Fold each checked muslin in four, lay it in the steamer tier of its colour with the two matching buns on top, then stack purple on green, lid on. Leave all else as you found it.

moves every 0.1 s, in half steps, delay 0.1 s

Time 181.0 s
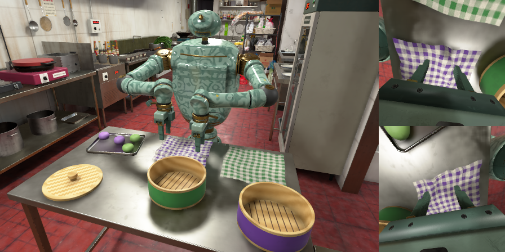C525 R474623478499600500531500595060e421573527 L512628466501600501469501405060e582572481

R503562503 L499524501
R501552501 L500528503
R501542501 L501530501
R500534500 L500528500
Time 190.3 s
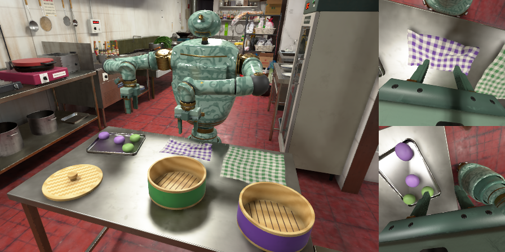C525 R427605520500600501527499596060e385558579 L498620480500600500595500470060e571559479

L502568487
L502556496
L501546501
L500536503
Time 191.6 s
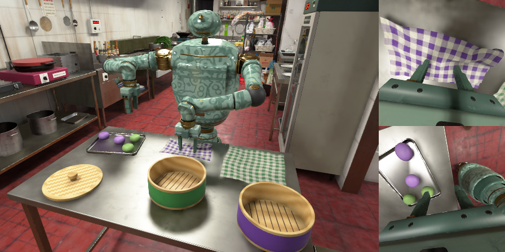C525 R427605520500600501527499596060e385558579 L499637478500600500596500470060e570570481

L501506504500500500490
L501506504501500499490
L503506506501500499490
L504504504500500500490
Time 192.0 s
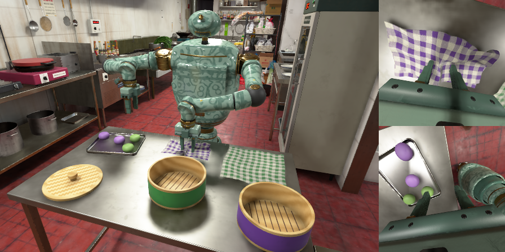C525 R427605520500600501527499596060e385558579 L498637479500600500596500470040e570570481

L504506504500500500490
L503506503500500500490
L501506501501500499490
L501506501501500499490
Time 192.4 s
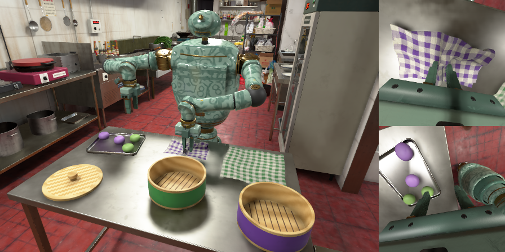C525 R427605520500600501527499596060e385558579 L499637479499600499595500470021e570570481

L501504501500500500490
L501504501500500500494
L501504501500500500494
L501504501500500500495
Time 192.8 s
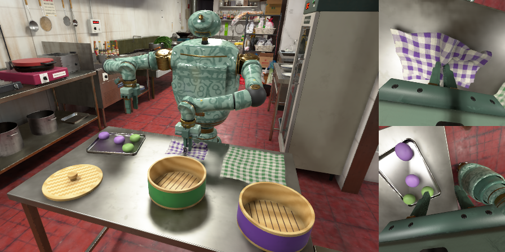C525 R427605520500600501527499596060e385558579 L499637479500600500596500470009e570570481

L501504501501500499495
hold
hold
L500480500
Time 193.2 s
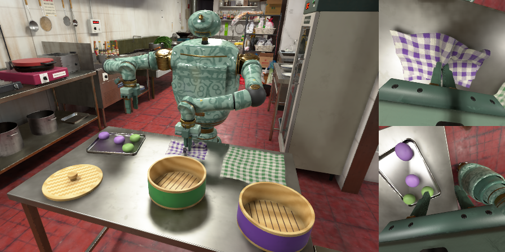C525 R427605520500600501527499596060e385558579 L499637479500600500595500470006e570570481

L503456500
L501426499
L503406500
L519396497500498500500
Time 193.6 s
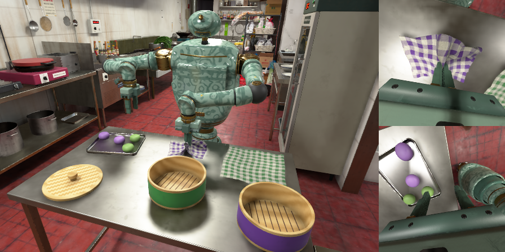C525 R427605520500600501527499596060e385558579 L499626479500600500595500470003e571560479

L537404493500494500500
L564428488500484500500
L587452483501474499500
L600474479501470499500e594480509
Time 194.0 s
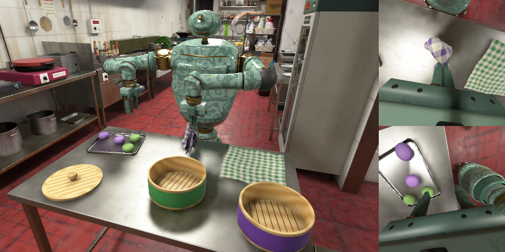C525 R427605520500600501527499596060e385558579 L509608477499600499598501478003e585548478

L603486480501470499500e598492516
L607490478501470499500e602494523
L606490480501472499500
L607492478501472499500
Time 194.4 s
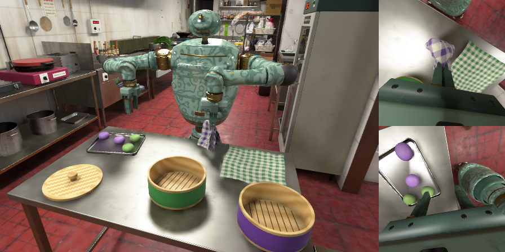C525 R427605520500600501527499596060e385558579 L531604472499600500600501500003e606546483

L609490480500470497500
L609490480500470497500
L607490478501472499500
L607490478500472500500
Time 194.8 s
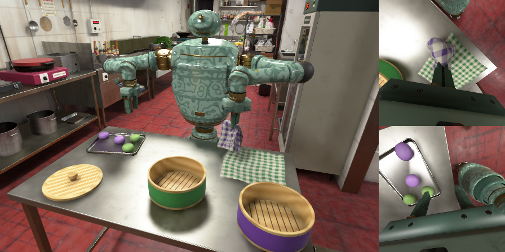C525 R427605520500600501527499596060e385558579 L554602468500600500598500522003e625545494

L606492480500470500500
L606492480500470497500
L604490478500472497500
L604490478500472500500
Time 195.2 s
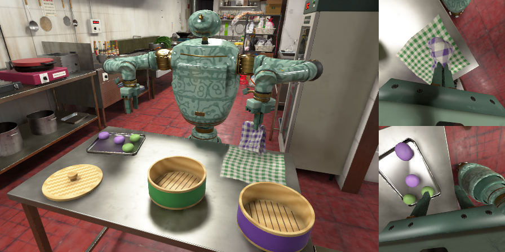C525 R427605520500600501527499596060e385558579 L577600463500600500591500542003e638546506

L604490478500472500500
L604490478500472497500
L600490479500474497500
L582492483499478499500
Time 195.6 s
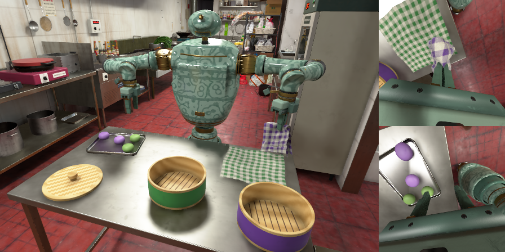C525 R427605520500600501527499596060e385558579 L600598458500600500580500560003e646548516

L557494489499484499500
L530496494
L510498499
hold
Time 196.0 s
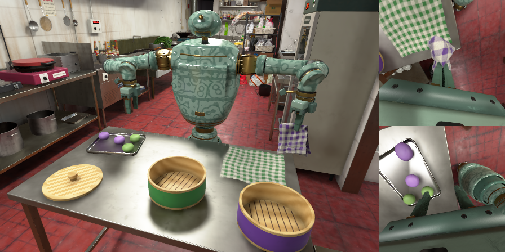C525 R427605520500600501527499596060e385558579 L611597456500600500574500567003e647548519

hold
hold
B501501500
B503502498
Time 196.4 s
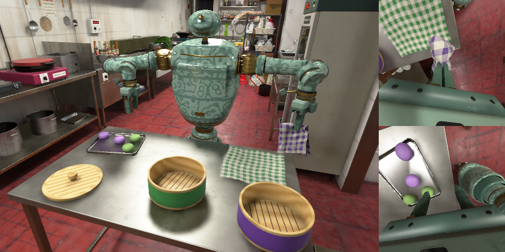C525 R427605520500600501527499596060e385558579 L611597456500600500574500567003e647548519

B507504496
B511507494
B514509492
B517511491
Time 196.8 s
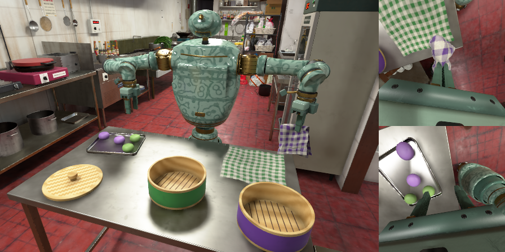C525 R427605518500600501529499596060e386558576 L610597451500600500575500566003e647548512

B520512489
B523514488
B525515486
B526516486
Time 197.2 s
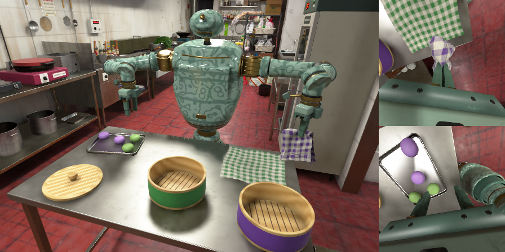C525 R428605511500600501532499595060e389558571 L608597438500600500577500564003e647548497

B528517485
B528518485
B528518485
B528517485
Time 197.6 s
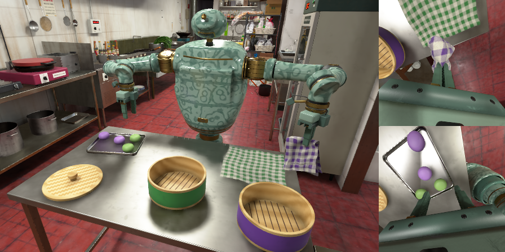C525 R428605503500600501536499593060e391558565 L605597423500600500579500561003e647548482

B527516485
L499498501500498500500 B526516486
B524515487
B521513489
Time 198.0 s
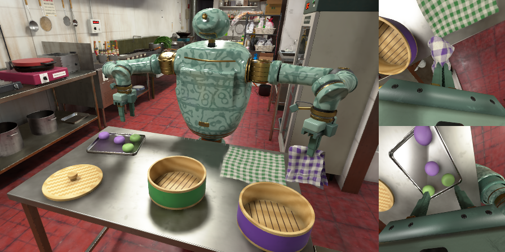C525 R427605493500600501540499592060e394558556 L601597404500600500582500557003e645548459

B518511490
B515510492
B512508493
B509505495
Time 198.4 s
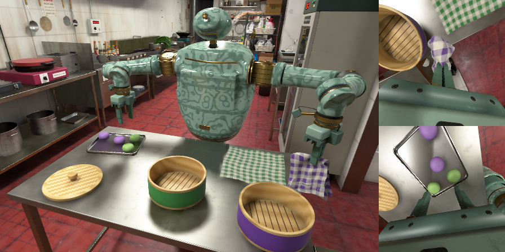C525 R427605487500600501543499590060e395558552 L598597394500600500584500555003e644548449

B505503497
hold
hold
hold
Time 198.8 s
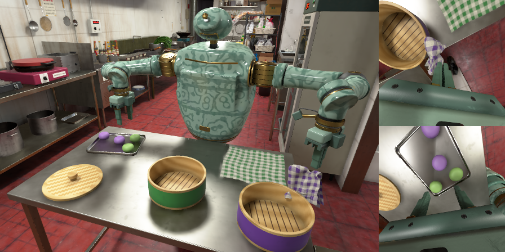C525 R427605486500600501544499590060e396558551 L597597391500600500584500554003e643548446

hold
hold
hold
hold
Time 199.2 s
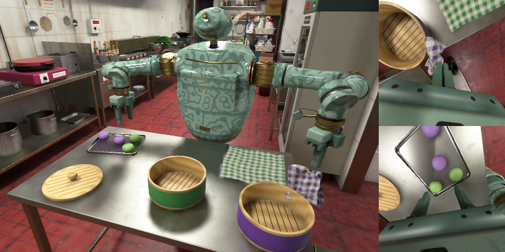C525 R427605486500600501544499590060e396558551 L597597391500600500584500554003e643548447

hold
hold
hold
hold
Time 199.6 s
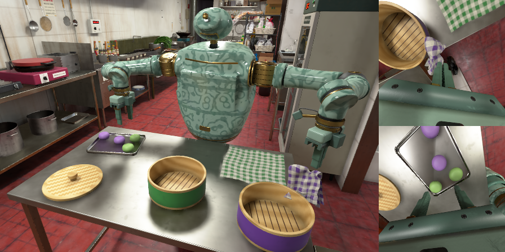C525 R427605486500600501544499590060e396558551 L597597391500600500584500554003e643548447

hold
hold
hold
L485504492
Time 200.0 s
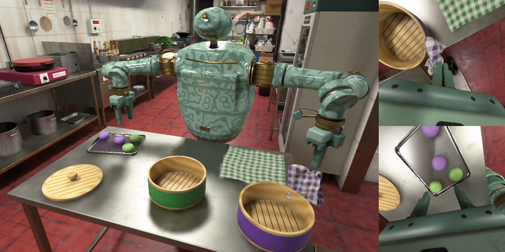C525 R427605486500600501544499590060e396558551 L597597391500600500584500554003e643548447

L468508480
L456512472
L452514471
L453518472
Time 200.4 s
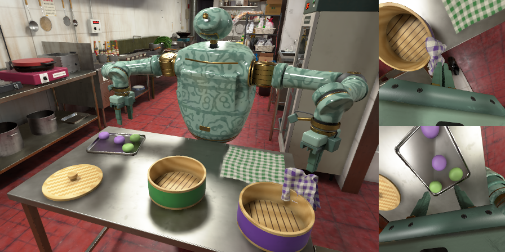C525 R427605486500600501544499590060e396558551 L590600387500600500584500554003e637548439

L457522474
L462524475501500499500
L466524477502500496500
L468524480
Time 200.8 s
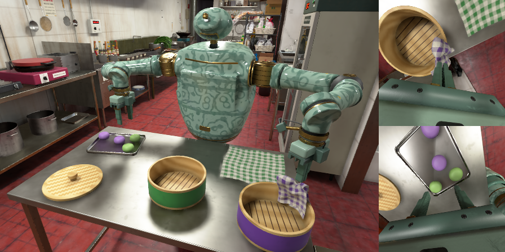C525 R427605486500600501544499590060e396558551 L581605381501600502584498554003e628549432

L475522485500500497500
L488512492
hold
hold
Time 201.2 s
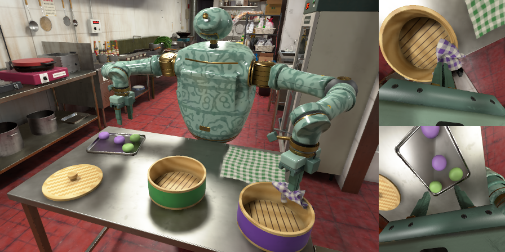C525 R427605486500600501544499590060e396558551 L576609378503600502584496554003e624549429

hold
hold
L506486503
L512470508
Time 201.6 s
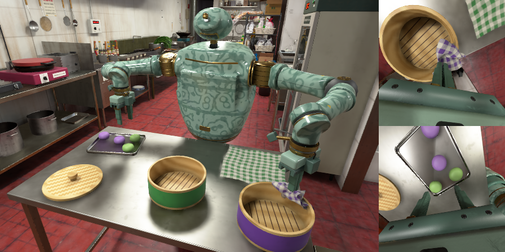C525 R427605486500600501544499590060e396558551 L576608378503600502584496554003e625549430

L514458509
L510456508
L503454503501500499500
L499454499503500497500
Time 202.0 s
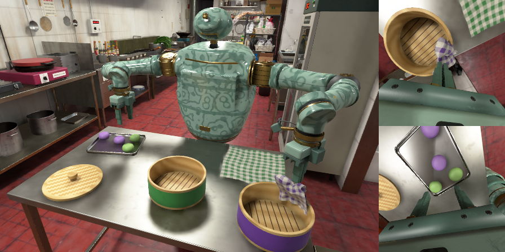C525 R427605486500600501544499590060e396558551 L579600380503600502584496554003e626546431

L496456498503500497500
L494462497502502496500
L499478499
hold
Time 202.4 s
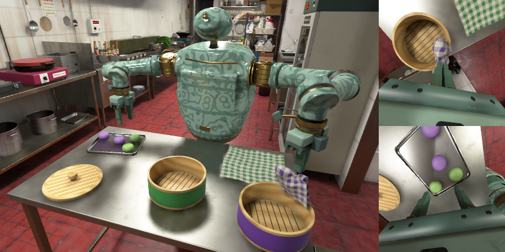C525 R427605486500600501544499590060e396558551 L578591379505600503584494554003e624543430

hold
hold
hold
hold
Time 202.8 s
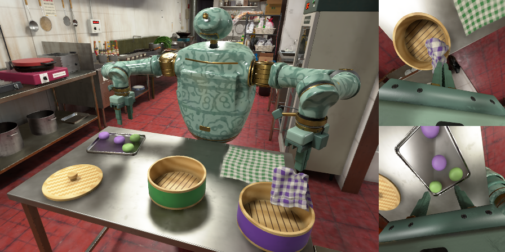C525 R427605486500600501544499590060e396558551 L578591379506600503584494554003e624543430

L500498500
L499498499
hold
L499500501
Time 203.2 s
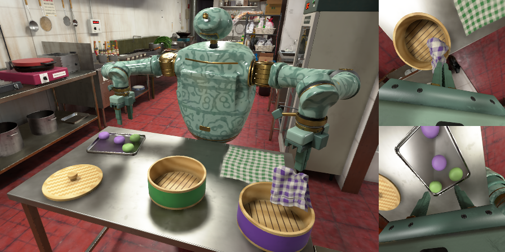C525 R427605486500600501544499590060e396558551 L578591379506600503584494554003e624543429

hold
hold
hold
hold
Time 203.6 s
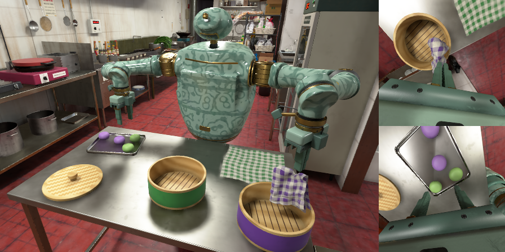C525 R427605486500600501544499590060e396558551 L577591379506600503584494554003e624543429

hold
hold
hold
hold
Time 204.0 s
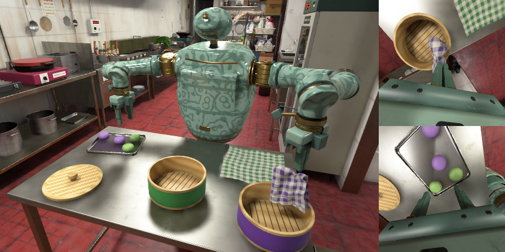C525 R427605486500600501544499590060e396558551 L577591379506600503584494554003e624543430

hold
hold
hold
hold
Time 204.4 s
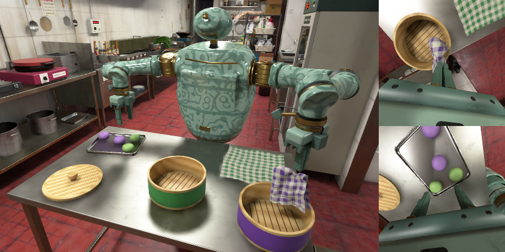C525 R427605486500600501544499590060e396558551 L577591379506600503584494554003e624543430

hold
hold
L489512497501498501500
L481528493500498503500
L483542494
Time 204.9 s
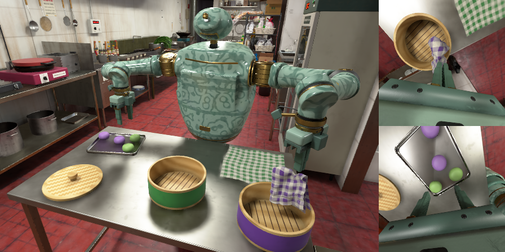C525 R427605486500600501544499590060e396558551 L576592378505600504584494554003e623543429

L492546497
L500544503500500500500
L507542507502500496500
L512536508503500494500
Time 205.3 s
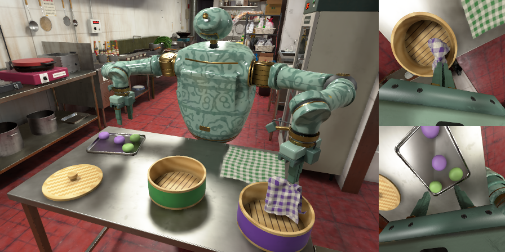C525 R427605486500600501544499590060e396558551 L575603378505600504584494554003e622548428

L511530509505500493500
L503528503505500490500
L489526494506500489500
L479522486506500489500
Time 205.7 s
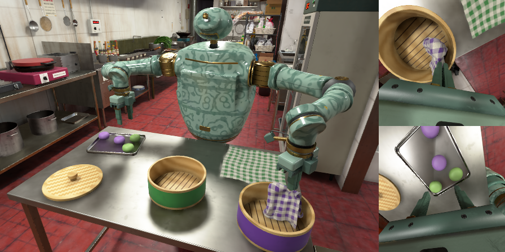C525 R427605486500600501544499590060e396558551 L576609379510599507583488554003e620549427

L471518483505500490500
L470516482506500492500
L468516480506500492500
L468518480503500492500
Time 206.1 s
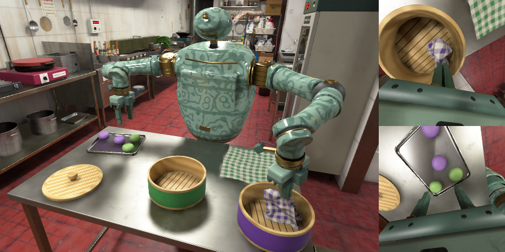C525 R427605486500600501544499590060e396558551 L570614375518598513582478553003e605551421

L470520482503500492500
L473522482503500492500
L473522482503500492500
L474524483505500493500
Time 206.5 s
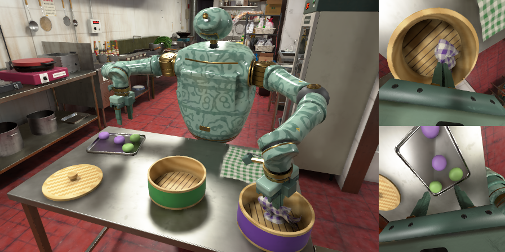C525 R427605486500600501544499590060e396558551 L563619370524596516580471552003e591555418

L474524483503500494500
L474524483
L475524485500502497500
L477522483
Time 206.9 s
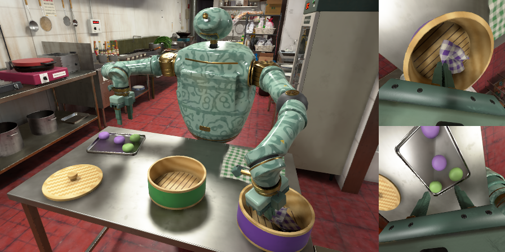C525 R427605486500600501544499590060e396558551 L557624366528594519579467552003e575560418

L478520488
L487512495
hold
hold
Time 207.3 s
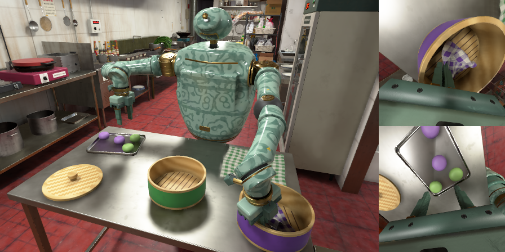C525 R427605486500600501544499590060e396558551 L553628365528594519579466551003e564563421

L501498499
hold
hold
hold
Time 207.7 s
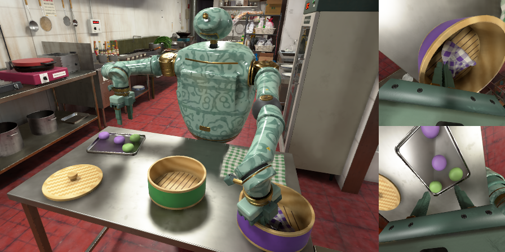C525 R427605486500600501544499590060e396558551 L554628364528594519579466551003e563563421

L496504498497500503500
L492508494496500504517
hold
L497502500499500501500
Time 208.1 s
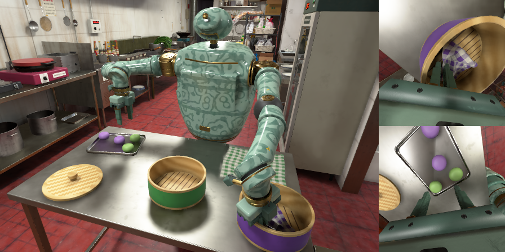C525 R427605486500600501544499590060e396558551 L553629363527595517580468552020e562564421

hold
L499498499499500501500
L492494494494500508500
L488484492489500518500
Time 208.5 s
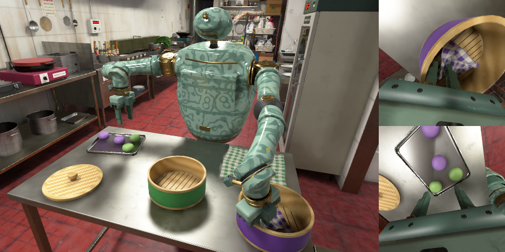C525 R427605486500600501544499590060e396558551 L552629363526595516580469552019e564563421

L499464501486500523500
L509444510486500523500e629452494
L514430525488500522500e622448503
L517426536491498519500
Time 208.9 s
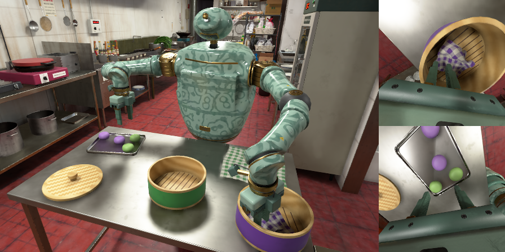C525 R427605486500600501544499590060e396558551 L552620363510599505584489554020e593553418

L515434535492498515500
L514450528495500510500
L506474516
L503490506501500501500
